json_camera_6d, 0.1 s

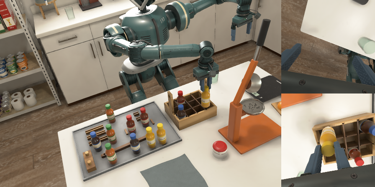R 316 -29 1237, 15 78 60, -92 33 -20, 26. L 584 -341 1483, 15 78 61, -85 41 -32, 110. Base. Camera 1720, -15 -78 -61
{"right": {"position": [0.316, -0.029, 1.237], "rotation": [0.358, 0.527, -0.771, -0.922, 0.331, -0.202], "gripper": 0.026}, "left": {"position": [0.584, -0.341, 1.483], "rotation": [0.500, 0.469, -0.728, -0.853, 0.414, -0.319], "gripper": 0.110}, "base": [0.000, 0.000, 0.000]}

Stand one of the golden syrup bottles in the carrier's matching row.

{"right": {"position": [0.329, -0.035, 1.253], "rotation": [0.358, 0.528, -0.770, -0.921, 0.334, -0.200], "gripper": 0.000}, "left": {"position": [0.583, -0.341, 1.482], "rotation": [0.500, 0.468, -0.729, -0.853, 0.414, -0.319], "gripper": 0.110}, "base": [0.000, 0.000, 0.000]}
